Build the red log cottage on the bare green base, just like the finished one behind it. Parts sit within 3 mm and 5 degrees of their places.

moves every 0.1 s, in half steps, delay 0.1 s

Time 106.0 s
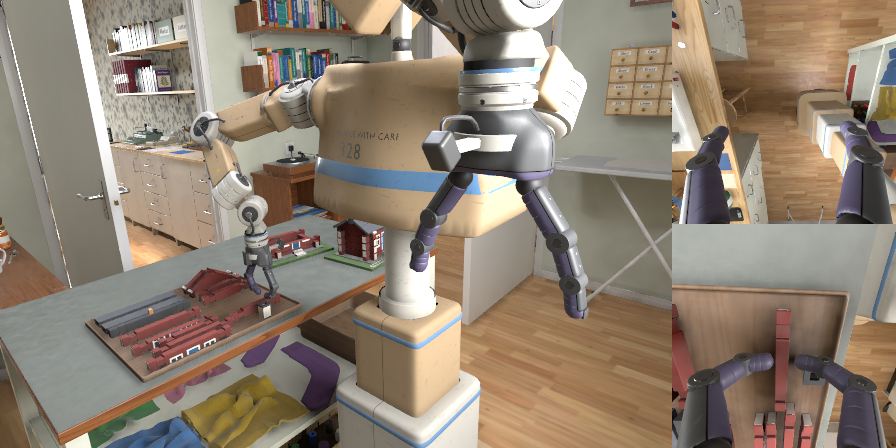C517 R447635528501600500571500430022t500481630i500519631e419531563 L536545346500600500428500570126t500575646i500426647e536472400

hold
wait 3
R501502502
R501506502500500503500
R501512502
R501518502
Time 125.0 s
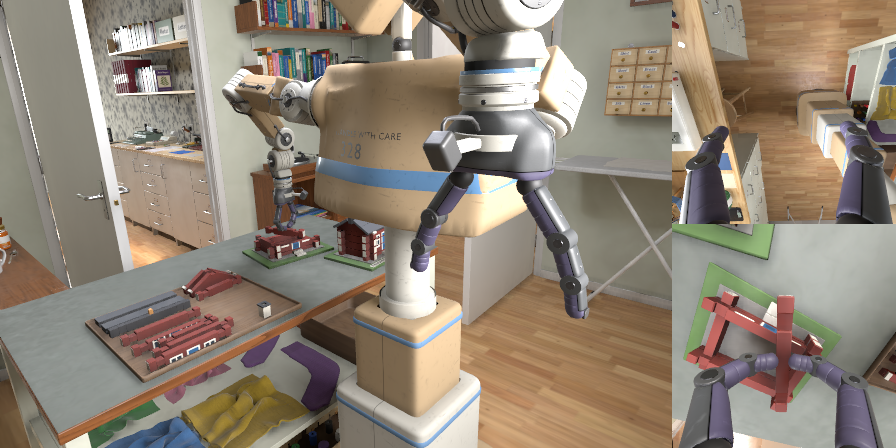C517 R455619621500600501453501412010t500486630i500512631e436509588 L537545347500600500428500570126t500575646i500426647e536472399

R546506579498544501500e554608527
R550512581498546501500e583580543
R548516572500540503500e591550543
R532518551503528503500e571524535
R513514528503516503500
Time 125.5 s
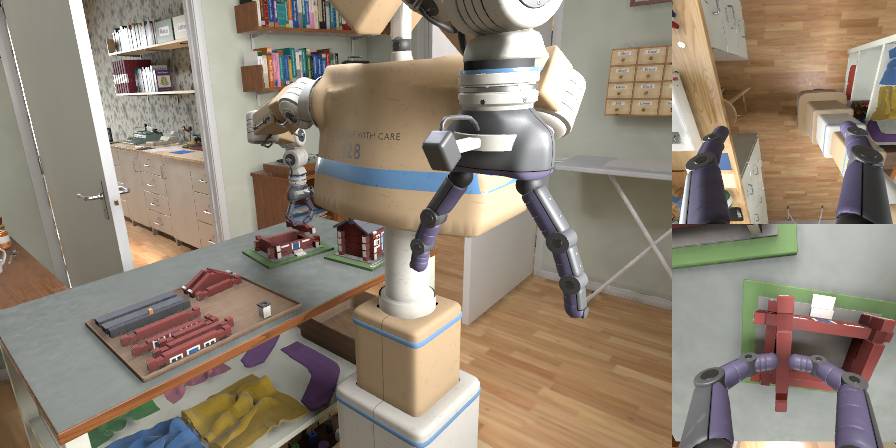C517 R466622640501600499425500434010t500486630i500512631e450533595 L537545347500600500428500570126t500575646i500426647e536472399

R503508513
hold
hold
R500498500501500502500
Rt500509495i500484490
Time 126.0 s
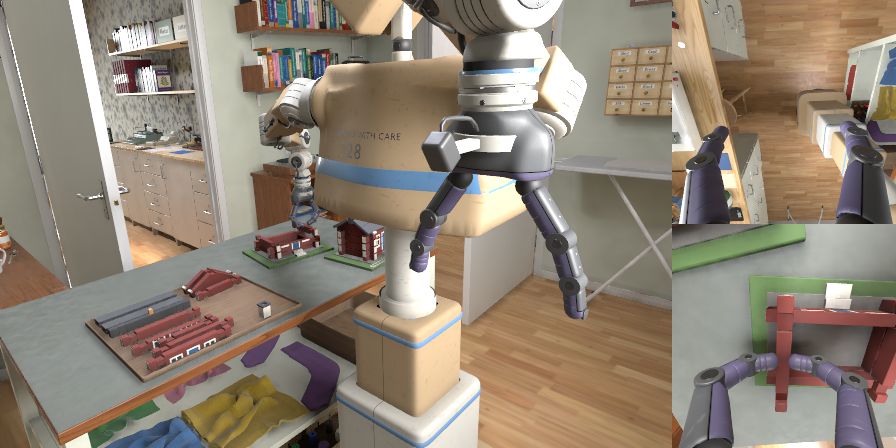C517 R468625643500600500420500440010t500486630i500512631e455534597 L536545346500600500428500570126t500575646i500426647e536472399

hold
hold
hold
hold
hold
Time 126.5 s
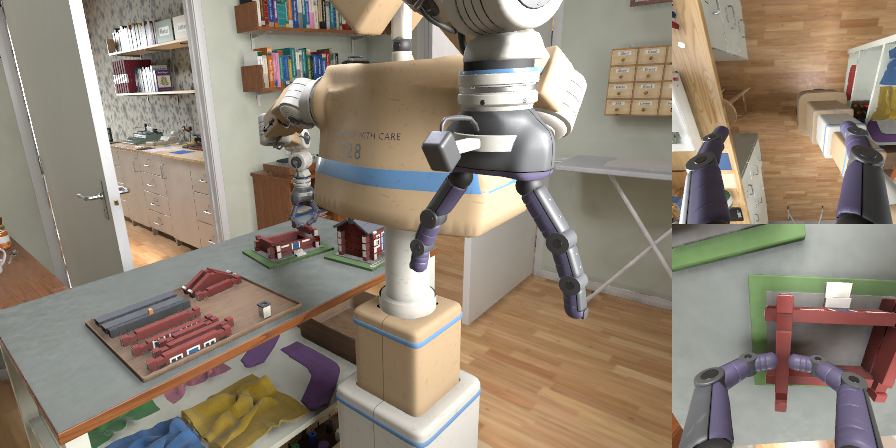C517 R468625643500600500420500440010t500485631i500512631e455534597 L536545346500600500428500570126t500575646i500426647e536472399

hold
R504500499
R503504497501500502500
R503510497
R503514497501500502500
R503514497501500502500
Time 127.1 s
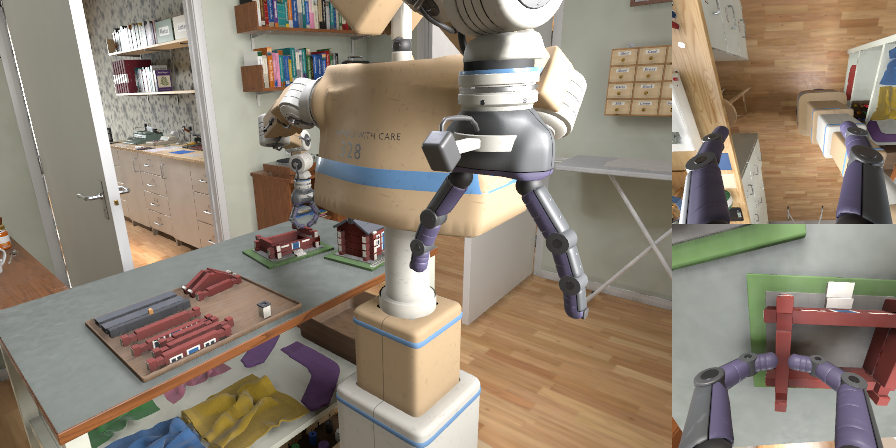C517 R468627643500600501420500440010t500485631i500512631e455535597 L536545346500600500428500570126t500575646i500426647e536472399

R502510499
hold
hold
Ri500486492
hold
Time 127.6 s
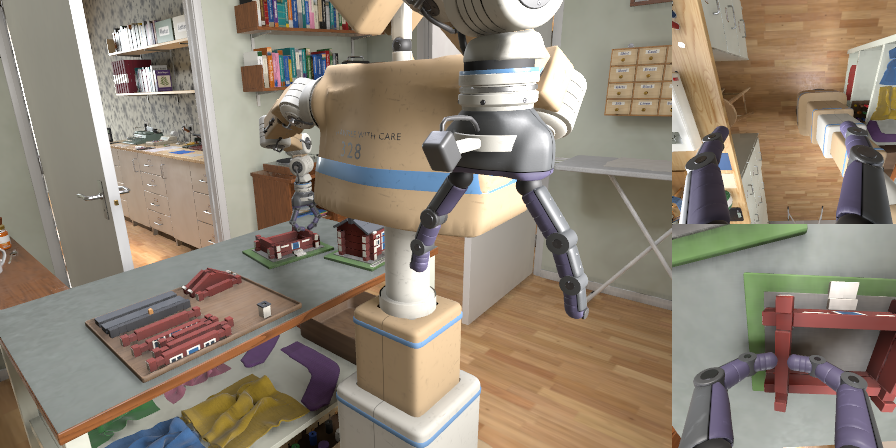C517 R468629643499600501420500440010t500485632i500511630e455536597 L536545346500600500428500570126t500575646i500426647e536472399

Rt500508495i500490494
R503500500t500503498i500496498
R503504500t500499500i500501500
Rt500497500i500503500
Rt500496500i500505501
hold
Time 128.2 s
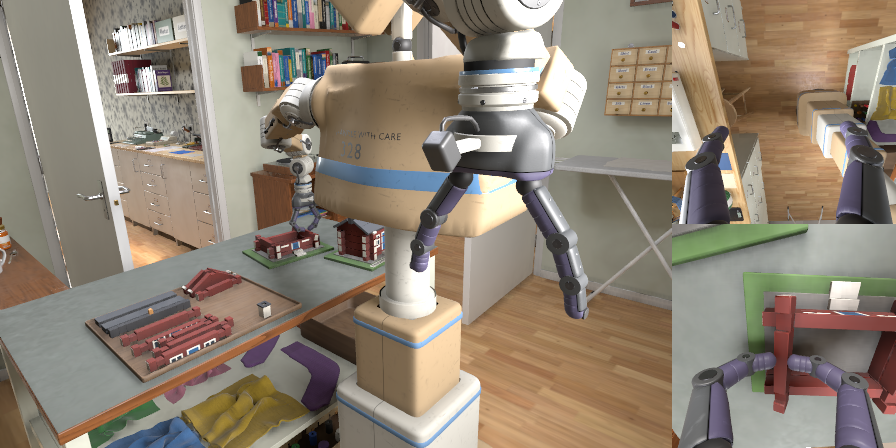C517 R468629643499600501420500440013t500483631i500512630e456536597 L536545346500600500428500570126t500575646i500426647e536472399

hold
Rt500501499i500502500
Rt500502499
Rt500502499
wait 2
Re498488501
hold
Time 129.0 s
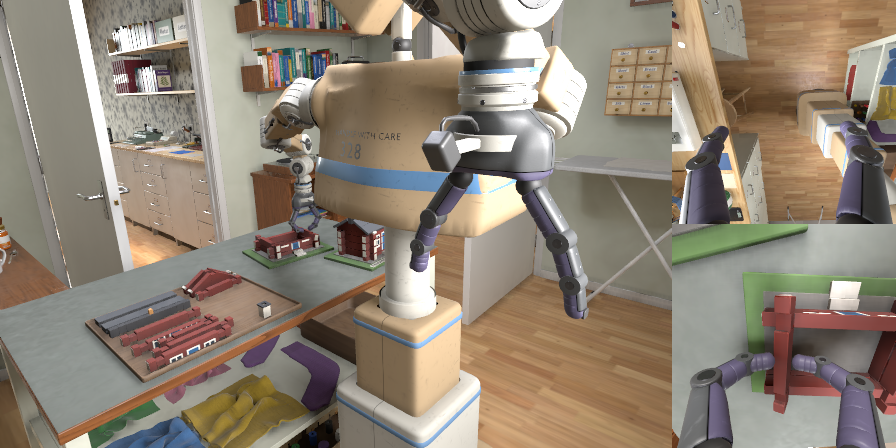C517 R468630643499600501420500440018t500482631i500516630e456536597 L536545346500600500428500570126t500575646i500426647e536472399

Re500484503
Re501482504
Re501480504
hold
Rt500499499i500502500e503484503
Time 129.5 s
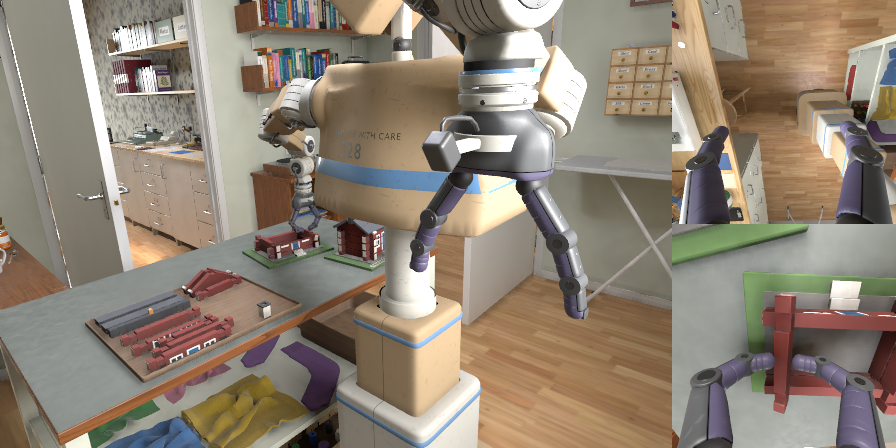C517 R468630643499600501420500440018t500482631i500516630e456532598 L536545346500600500428500570126t500575646i500426647e536472399

R501496502498500504500t500497499i500504500
R502490506492500509500
R504492505489500512500
R505492506489500512500
R503498497488498513500
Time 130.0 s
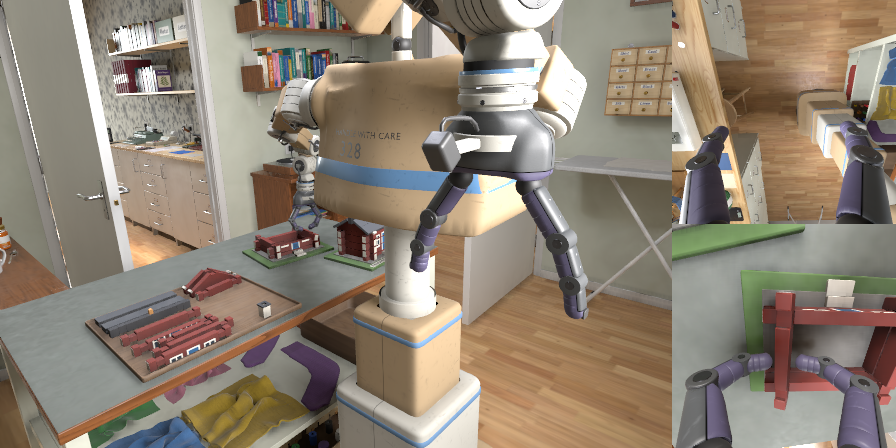C517 R467629644493600496420492440024t500480630i500520630e463531601 L536545347500600500428500570126t500575646i500426647e536472399

R493512482485496513500e598538504
R495500494488498513500e610552491
R507478523496502511500t500500501e592552482
R512476529499504511500e551538483
R509486514493502511500e521524488
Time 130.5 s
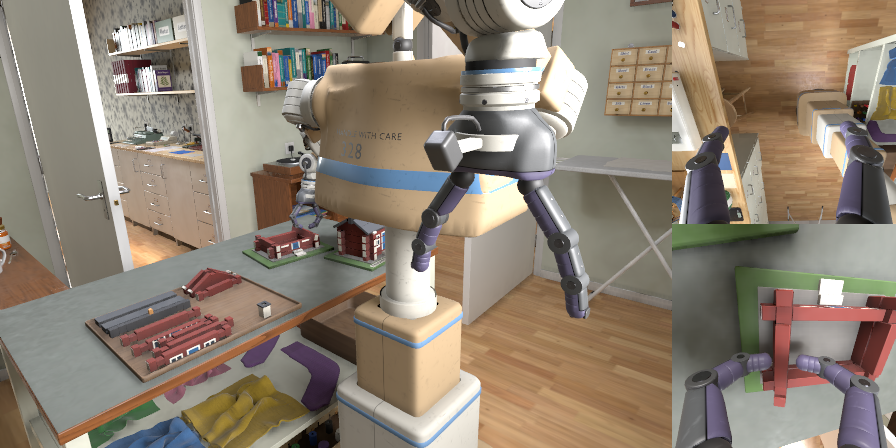C517 R468627645484598488422480441025t500479630i500520630e487541601 L537545347500600500428500570126t500575646i500426647e536472399

R504492507490500513500e505514493
R500492503489500515500e499504498
R499494498491500511500
hold
hold
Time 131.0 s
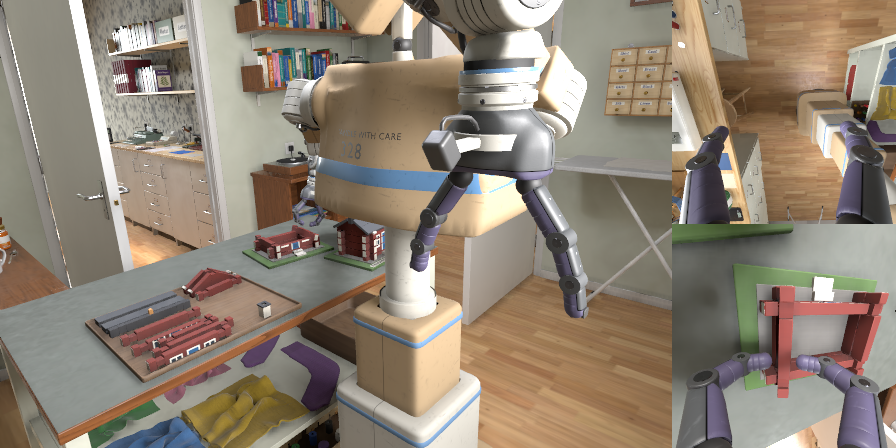C517 R468626646474594480424467444025t500479630i500520630e490544599 L536545347500600500428500570126t500575646i500426647e536472399

hold
R502498499
hold
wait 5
R502498499
R499502498
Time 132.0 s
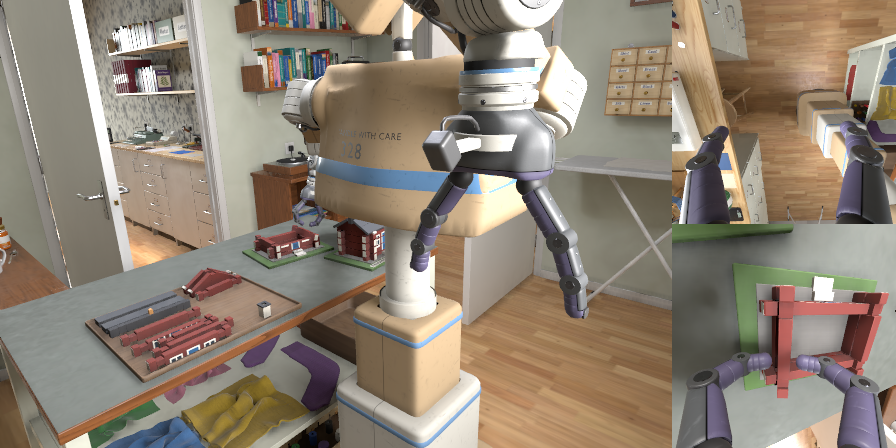C517 R468626646474595480424467443025t500479630i500520630e489544599 L536545347500600500428500570126t500575646i500426647e536472399

R497508497
R497512497
R497512497
R496512495
R499510496
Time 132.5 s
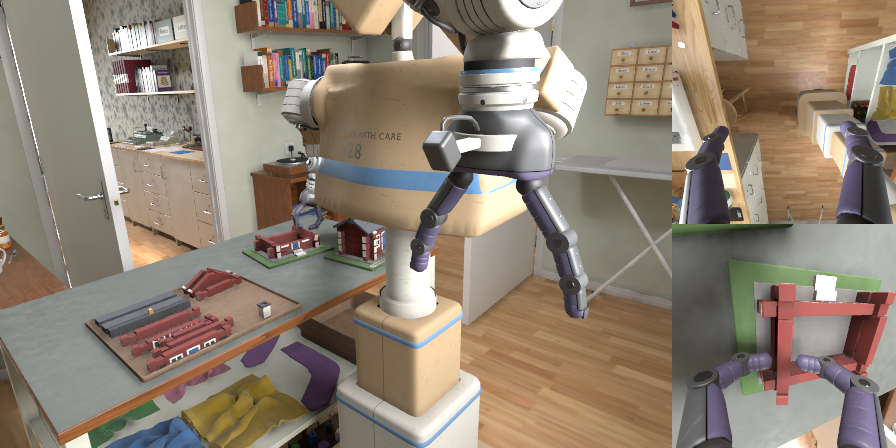C517 R467629646474594480424467443025t500479630i500520630e488545599 L536545347500600500428500570126t500575646i500426647e536472399

R502506499
R502500499
hold
hold
Rt500505500i500495500
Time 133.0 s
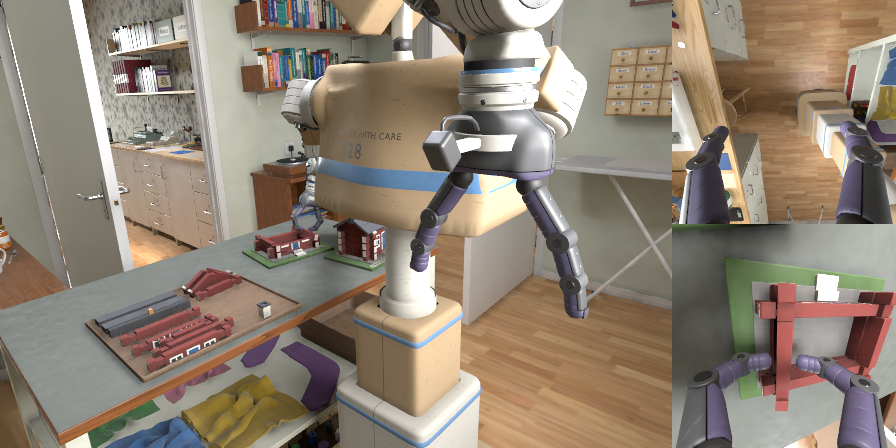C517 R466630645474595480424467443025t500479630i500520630e488546599 L536545347500600500428500570126t500575646i500426647e536472399

hold
Rt500505500i500495500
Rt500503500i500495500
Rt500503500i500495500
Rt500498500i500499500
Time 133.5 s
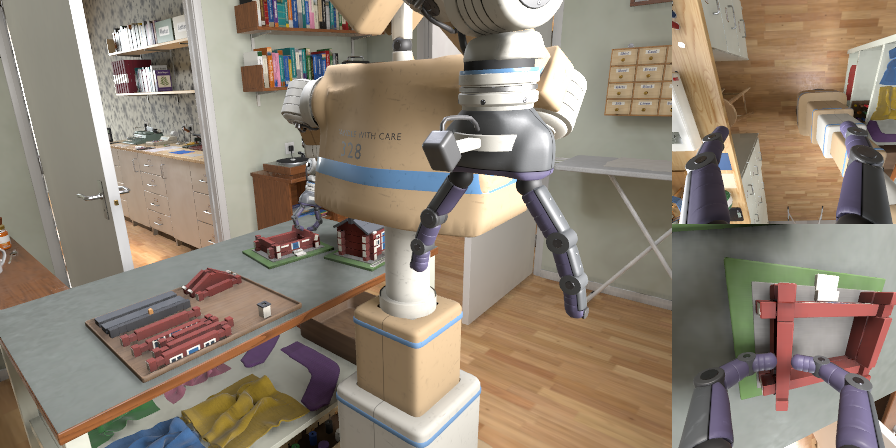C517 R466630645474595480424467443014t500485631i500515631e488546599 L536545347500600500428500570126t500575646i500426647e536472399

Rt500503497i500493496
Rt500508494i500486491
Rt500512492i500482488
Ri500484490
Rt500512493i500482489
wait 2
R503490500t500512493
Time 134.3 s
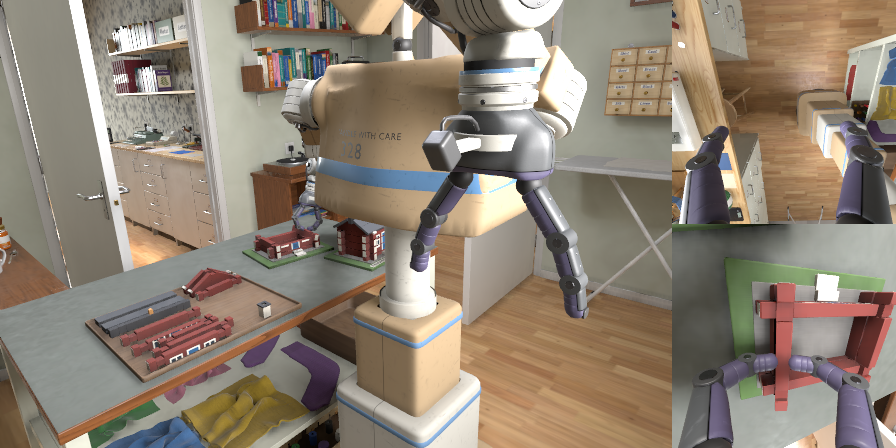C517 R466630645474595480424467443011t500485629i500512630e488546599 L536545347500600500428500570126t500575646i500426647e536472399

R503480500
R502466499
R502456499e513490503
R503460497e508496501
R503472497e504502499
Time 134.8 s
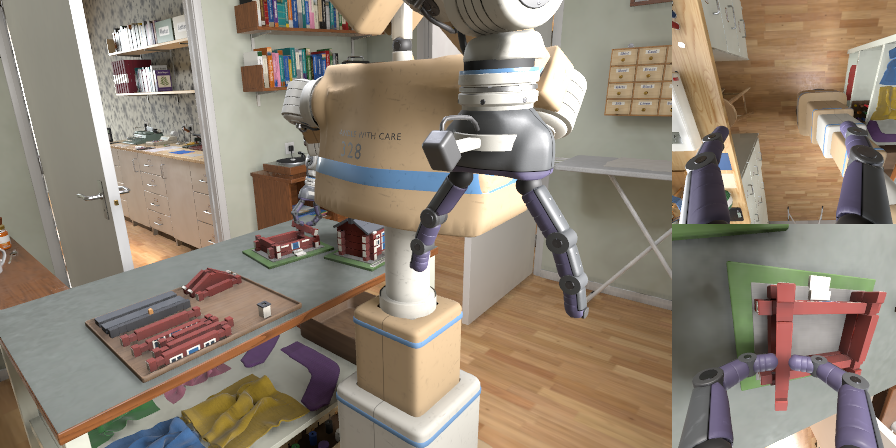C517 R466624646475595480424468443011t500485630i500512630e489544599 L536545347500600500428500570126t500575646i500426647e536472399

hold
R502494499
hold
hold
R503496497 B499500500
